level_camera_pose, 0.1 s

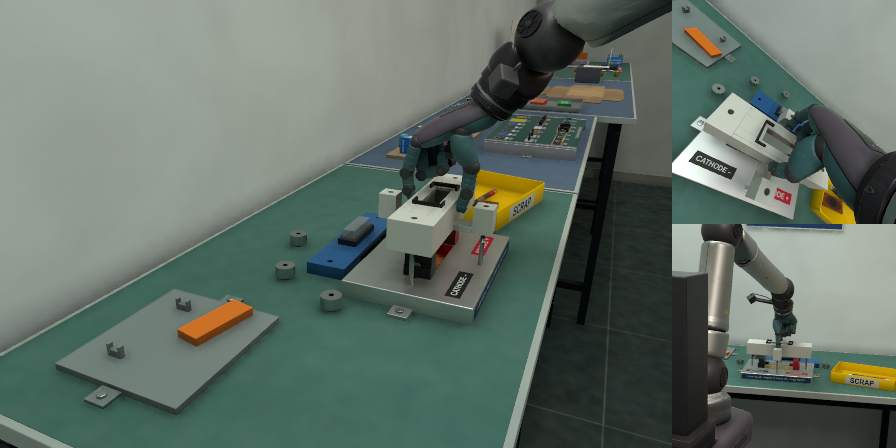R 135 238 703, 0 100 1, -90 0 44, 33, tips 15 14 124, 16 79 126, 7 45 63, -10 42 56, -22 42 51. Camera 346, 0 36 93, 100 0 0
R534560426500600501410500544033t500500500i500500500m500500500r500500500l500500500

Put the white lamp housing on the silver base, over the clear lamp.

R534561426500600501410500544018t502530494i503471493m500499500r499499501
